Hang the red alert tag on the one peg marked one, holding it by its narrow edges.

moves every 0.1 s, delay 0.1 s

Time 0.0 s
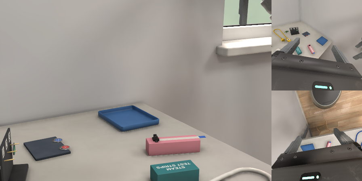C515 R582527504500600500550500413110e568465566 L569504434415534540543501590110e646501352

hold
B505500505
B517500516
B532501531
L496503495 B544502544
R496502494 B552502550
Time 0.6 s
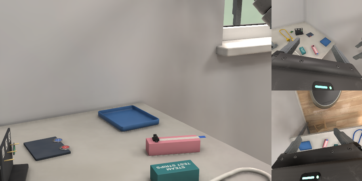C515 R571527490500600499557499418110e551465550 L564504418412534532535501594110e648501343

L499501496 B554502551
B551502550
B541502542
B528501527
B513501511
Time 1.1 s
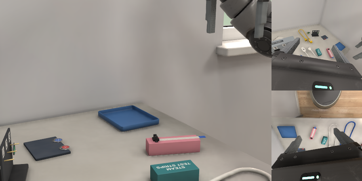C515 R552528456500600500570500429110e523465514 L557505384408534518519501598110e653501326

R502498505 L502497506
hold
hold
hold
hold
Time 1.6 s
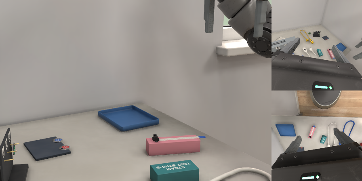C515 R552527457500600500570500429110e523465513 L557504386408534518519501598110e653501326

hold
hold
hold
hold
L500501499
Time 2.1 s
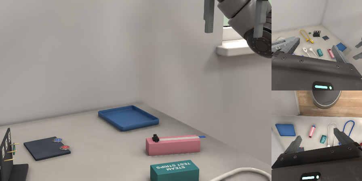C515 R552527457500600500570500429110e523465513 L557504386408534518519501598110e653501326

R498500498500501500500 L500500500 B500500500
R493500497499503501500
R485501493497506503495e503497503
R474502487496510505500e506495504
R464501483495514507489e511490505
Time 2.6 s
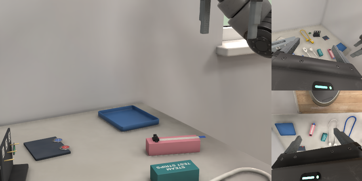C515 R546528454496600496564500423109e524464514 L557504386408534518519501598110e653501326

R457501480493517508500e515487506
R454501481491520509493e516487507
R453502485490524508500e511492506
R454504490489527507494e501500506
R457505496487530506500
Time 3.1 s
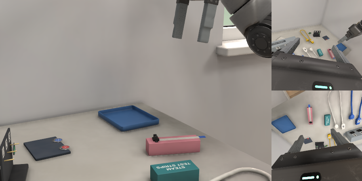C515 R522529445480597487530493405086e529460516 L558504386408534518519501598110e653501326

R461506500486532505493
R464507503486534503500
R468508505486534501494
R471509506485534499500
R474510506485533498494e491513512
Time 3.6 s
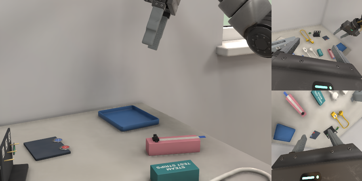C515 R504533446467592479471469409073e522468521 L557504386408534518519501598110e653501326

R477511507485533497500e493512511
R479511508485533496494e492513510
R482512508485533495500e491514509
R482513507485533494494e491514507
R482514505485533493500e491514505
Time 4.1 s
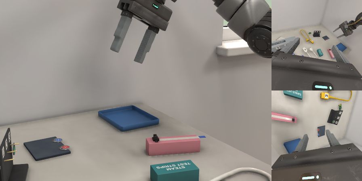C515 R493539450461589477424455453055e517475526 L557504386408534518519501598110e653501326

R480515504486532493495e491513503
R478516503487533492500
R477517502487532491497
R475518501487533490500
R474520501488533490500
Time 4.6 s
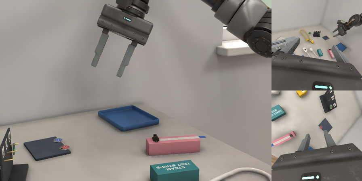C515 R481548451463590478408466516047e512482526 L557504386408534518519501598110e653501326

R474522500490533489500
R475524500491532488500e490511487
R475527500493532487500
R476529500496531487500
R478532500498528486500
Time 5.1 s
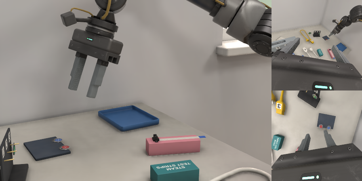C515 R468562451473595485429491570047e506489518 L557504386408534518519501598110e653501326

R481532501501523486500
R485531501504516486500
R489529501505509487500
R493524501505504490500
R496518501504501492500
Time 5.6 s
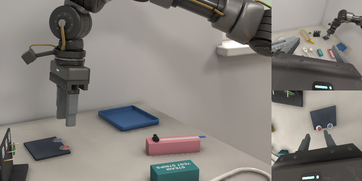C515 R460577451494600497449500586047e501497502 L557504385408534518519501598110e653501326

R498511501503500495500
R499506501502500498500
R500503500501499499500
R500502500
hold
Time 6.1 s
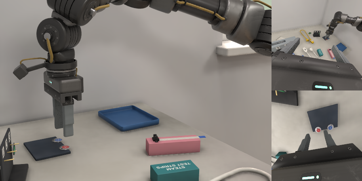C515 R459581452500600500449500586047e501500496 L557504386408534518519501598110e653501326

hold
hold
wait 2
R497503499500501500468
R493507498
R489513497
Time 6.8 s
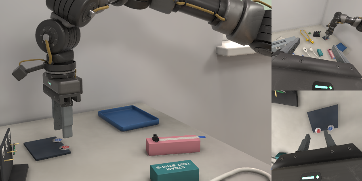C515 R458583451500600500450500586034e500501495 L557504386408534518519501598110e653501326

R487517496
R490517497
R495514499
R498510500500500500500
R500507500
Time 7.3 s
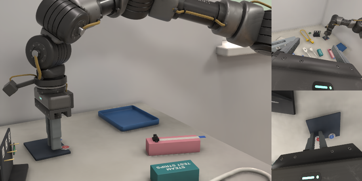C515 R454590450500600500450500586015e499506490 L557504386408534518519501598110e653501326

R502505500
R503503501
R505501503
R507501504
R508502505
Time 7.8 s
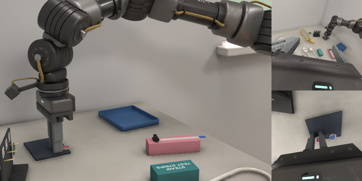C515 R456591451500600500450500586015e499506493 L557504386408534518519501598110e653501326

R508501505
R507502504
R503502502500501500519
hold
hold
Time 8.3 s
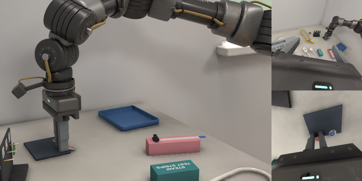C515 R458591453500600500451500587028e499506496 L557504386408534518519501598110e653501326

R502502500
hold
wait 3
R501501499
R503500500
R506499502
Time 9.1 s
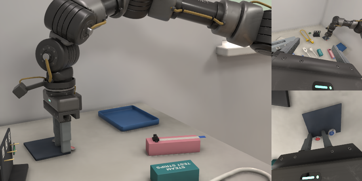C515 R458591453500600500450500587033e499506497 L557504386408534518519501598110e653501326

R508499504
R510499505e501495510
R510499505
R507501504
R504502502
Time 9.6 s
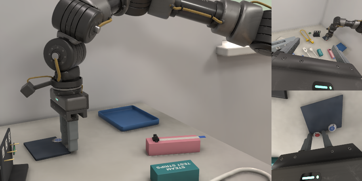C515 R463591455500600500450500587034e499504502 L557504386408534518519501598110e653501326

R502503500
R501503500
R500503500
R500502500
hold
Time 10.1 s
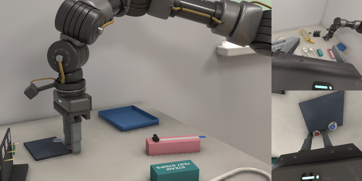C515 R463593455500600500450500587034e499505502 L557504386408534518519501598110e653501326

R500500500500499500493
hold
R500500500500500500500
hold
hold
hold
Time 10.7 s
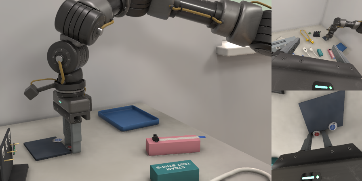C515 R463593455500600500450500587033e499505502 L557504386408534518519501598110e653501326

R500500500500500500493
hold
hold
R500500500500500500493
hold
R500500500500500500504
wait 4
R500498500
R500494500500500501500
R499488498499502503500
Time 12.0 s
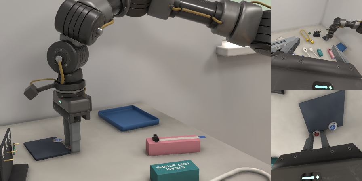C515 R463592455500600500450500587024e499505502 L557504386408534518519501598110e653501326

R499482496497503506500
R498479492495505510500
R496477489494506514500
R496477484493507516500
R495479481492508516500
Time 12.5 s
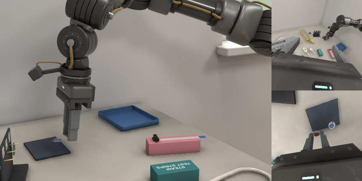C515 R462581450479598492458499591024e500500510 L557504386408534518519501598110e653501326

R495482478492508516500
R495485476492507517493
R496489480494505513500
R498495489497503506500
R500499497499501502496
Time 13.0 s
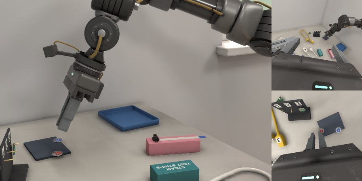C515 R460574440457589485468501595011e501498508 L557504386408534518519501598110e653501326

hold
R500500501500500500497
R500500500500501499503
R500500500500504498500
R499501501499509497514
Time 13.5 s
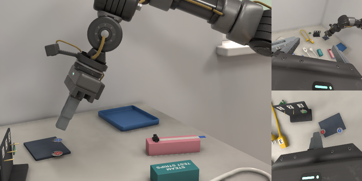C515 R460575440456589485470501595000e501498508 L557504386408534518519501598110e653501326

R499502503498515495500
R499502504497521492515
R498502504496526491500
R497503504496529489512
R498504504496530488500e501499480
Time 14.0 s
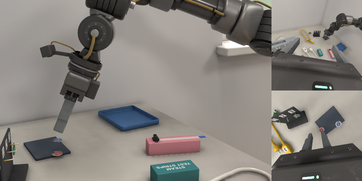C515 R459576442464593495506508600036e501499501 L557504386408534518519501598110e653501326

R498505504496531489504e502496480
R498505503496531489500e501500481
R499505503496531489500e500504482
R499507503496531488500e501504483
R498507502496529489500
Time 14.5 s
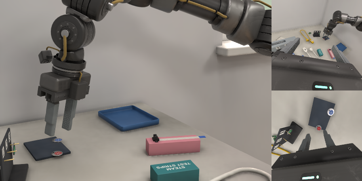C515 R458578444485599502560508580044e501499491 L557504386408534518519501598110e653501326

R498505502497525491500
R499504501497520493500
R500503501498513495500
R500502501499507497500e500501496
R500500500500504499500
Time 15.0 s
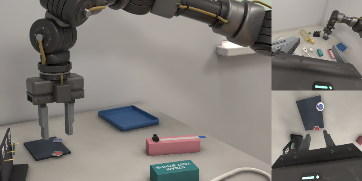C515 R457581444499600500585501552044e501503487 L557504386408534518519501598110e653501326

R500500500500502500500e502495499
hold
hold
hold
hold
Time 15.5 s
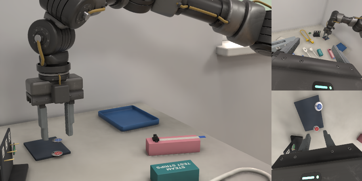C515 R457581444500600500587500550044e501502487 L557504386408534518519501598110e653501326

hold
R498502503500500500471
R496506507
R494511511
R492515514
R492516512
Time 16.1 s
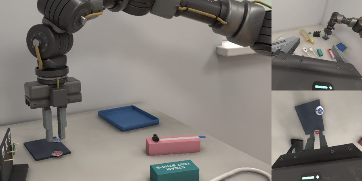C515 R454586449500600500587500550015e500504489 L557504386408534518519501598110e653501326

R494514508
R498511503
R500509501
R501506499
R501504499
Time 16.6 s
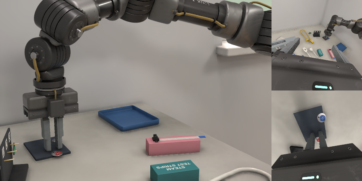C515 R453591450500600500587500550015e499508490 L557504386408534518519501598110e653501326

R502502497
R503501495
R504501493
R504501492
R503501493
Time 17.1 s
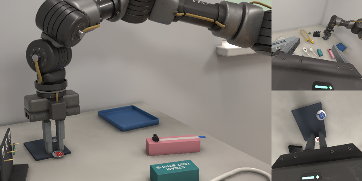C515 R455591448500600500587500550015e499508489 L557504386408534518519501598110e653501326

R503501495500500500519
hold
hold
hold
hold
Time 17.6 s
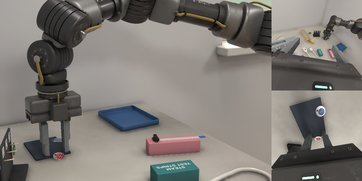C515 R455591447500600500587500550034e499508488 L557504386408534518519501598110e653501326

hold
R500501499
R501500498
R503499495
R504498491
R505498490
R506500490
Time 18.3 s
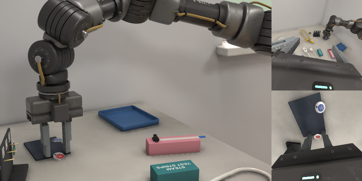C515 R457591444500600500587500550034e499508487 L557504386408534518519501598110e653501326

R504502493
R502502496
R501503499
R501503500
R500503500
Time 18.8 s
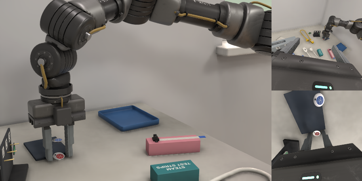C515 R458592442500600500587500550034e499508486 L557504386408534518519501598110e653501326

hold
R500501500
R500500500500500500493
hold
hold
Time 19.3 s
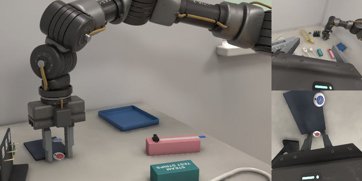C515 R458593442500600500587500550027e499509486 L557504386408534518519501598110e653501326

R500500500500500500493
hold
hold
R501500500500500500493
hold
R500500500500500500504
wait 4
R500498500
R500495500
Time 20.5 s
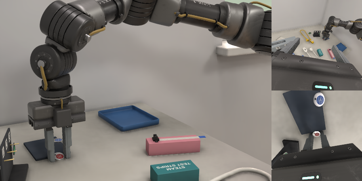C515 R458593442500600500587500550024e499509486 L557504386408534518519501598110e653501326

R500490500500498502500
R499486499501496505500
R498482497501494509500
R498481495502492512500
R498481494503490515500
